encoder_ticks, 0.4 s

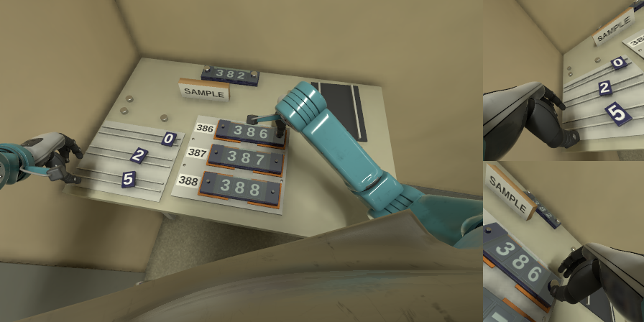R joints 21 21 -27 118 -5 -98 52, 469 -217 57, -1 0 -100, 91 -42 -1, 29, tips 16 26 124, 21 70 125, 4 70 125. L joints 13 32 -5 126 24 -88 22, 454 293 97, 0 0 -100, -100 -1 0, 32, tips 15 -14 124, 15 -79 125, 7 -43 74. Torso joints 299. Base. Camera 134 -16 555, 46 -12 -88, -25 -97 0
2286,2283,1738,3393,1993,931,2642,29,16,26,124,21,70,125,4,70,125,2190,2414,1994,3480,2320,1050,2298,32,15,-14,124,15,-79,125,7,-43,74,299,0,0,2048

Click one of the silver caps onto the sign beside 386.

2267,2290,1720,3385,1981,955,2665,30,15,25,124,21,70,125,4,70,125,2189,2414,1994,3479,2319,1052,2298,32,15,-14,124,15,-79,125,7,-43,74,299,0,0,2048
